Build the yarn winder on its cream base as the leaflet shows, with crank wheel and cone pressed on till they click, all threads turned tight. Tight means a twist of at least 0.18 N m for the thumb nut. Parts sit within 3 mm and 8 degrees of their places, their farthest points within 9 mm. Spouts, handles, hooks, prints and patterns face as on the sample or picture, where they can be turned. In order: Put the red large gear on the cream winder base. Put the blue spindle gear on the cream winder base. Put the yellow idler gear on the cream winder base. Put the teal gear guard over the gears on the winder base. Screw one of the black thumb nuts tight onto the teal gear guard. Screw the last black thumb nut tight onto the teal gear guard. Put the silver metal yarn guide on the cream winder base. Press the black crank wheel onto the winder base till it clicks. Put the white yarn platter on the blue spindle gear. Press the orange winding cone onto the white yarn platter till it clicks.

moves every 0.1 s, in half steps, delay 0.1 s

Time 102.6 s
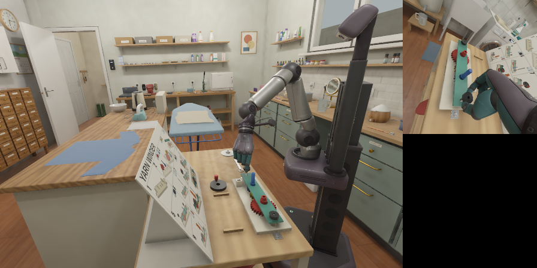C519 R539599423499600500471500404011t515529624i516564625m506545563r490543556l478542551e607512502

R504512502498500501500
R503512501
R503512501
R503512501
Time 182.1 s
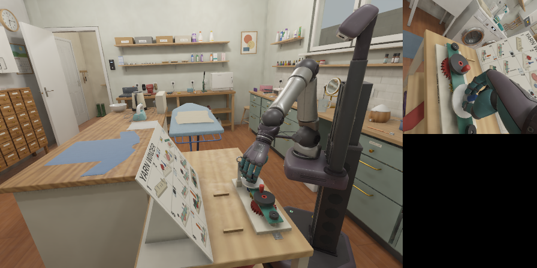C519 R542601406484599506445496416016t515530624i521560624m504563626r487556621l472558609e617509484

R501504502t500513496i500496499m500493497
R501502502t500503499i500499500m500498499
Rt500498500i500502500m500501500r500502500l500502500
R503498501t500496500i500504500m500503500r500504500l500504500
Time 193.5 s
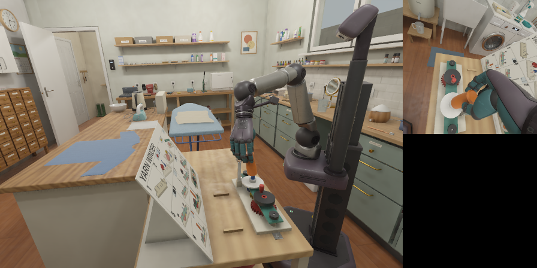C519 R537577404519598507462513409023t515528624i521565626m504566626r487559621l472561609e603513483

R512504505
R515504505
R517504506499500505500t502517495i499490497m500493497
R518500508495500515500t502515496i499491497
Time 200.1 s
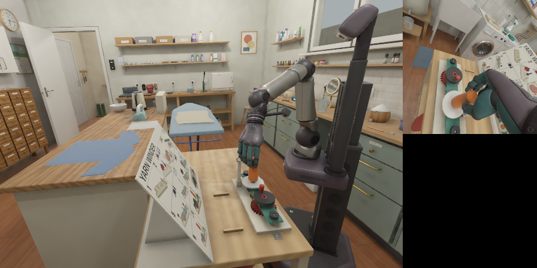C519 R542583406499600499460499408025t514527624i522566626m504567626r487559621l472561609e615509488

R501486502t500489500i499512500m500512500r500513500l500516500
R502472503t501491500i499509500m500508500r500512500l499515500
R503448510t501495500i499505500r500511500l500511500
R507426519
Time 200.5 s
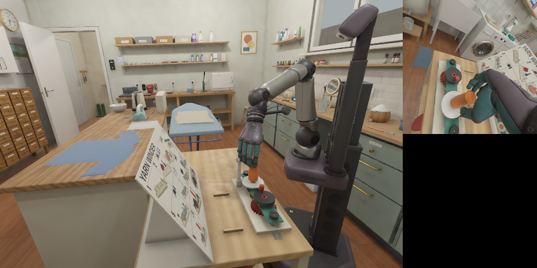C519 R542581406499600499460499408045t514517624i521577626m504577626r487572621l472577610e616509488

R511408540
R515400558
R517406569
R517418569
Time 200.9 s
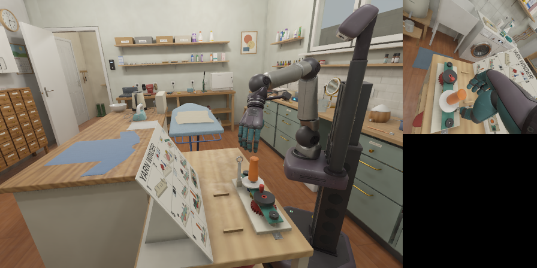C519 R543568412499600499460498408044t515517624i521576626m504577626r487576621l472579610e622508490

R514438556
R511456542
R508474526
hold
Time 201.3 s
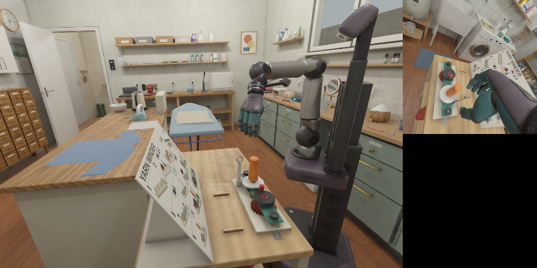C519 R545559420499600499460498408044t515517624i521576626m504577626r487576621l472579610e629507491

R504494507
hold
hold
hold
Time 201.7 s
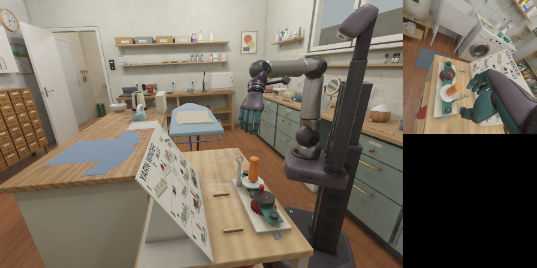C519 R545557421499600499460499408044t515517624i521576626m504577626r487576621l472579610e631507491

hold
hold
R501500502
hold
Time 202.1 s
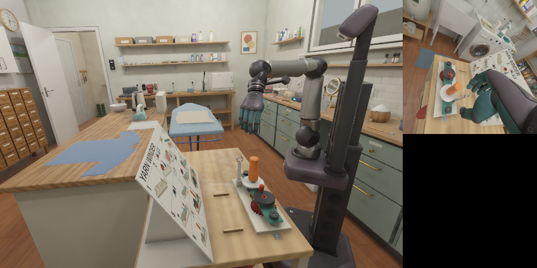C519 R545557422499600499460499408044t515517624i521576626m504577626r487576621l472579610e631507491

hold
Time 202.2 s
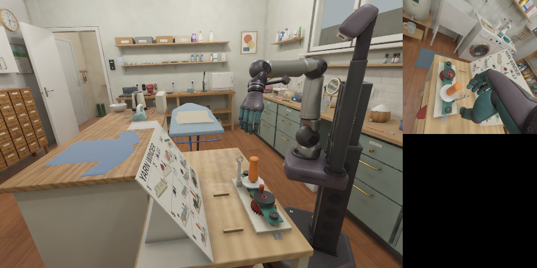C519 R545557422499600499460499408044t515517624i521576626m504577626r487576621l472579610e631507491

R501500502
done
